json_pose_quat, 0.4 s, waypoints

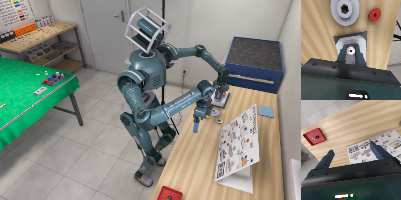R 487 -252 316, 0 0 -100, 0 100 0, 110. L 448 329 87, -1 1 -100, -94 33 1, 25. Base. Camera 669 -992 1037, -42 67 -61, 86 51 -3
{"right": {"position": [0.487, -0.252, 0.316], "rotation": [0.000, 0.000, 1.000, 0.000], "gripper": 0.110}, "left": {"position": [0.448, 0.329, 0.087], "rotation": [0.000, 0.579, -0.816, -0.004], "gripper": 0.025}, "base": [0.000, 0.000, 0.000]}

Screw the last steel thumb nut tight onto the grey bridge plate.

{"right": {"position": [0.487, -0.252, 0.317]}, "left": {"position": [0.450, 0.329, 0.087], "rotation": [0.001, 0.140, -0.990, -0.003], "gripper": 0.014}}
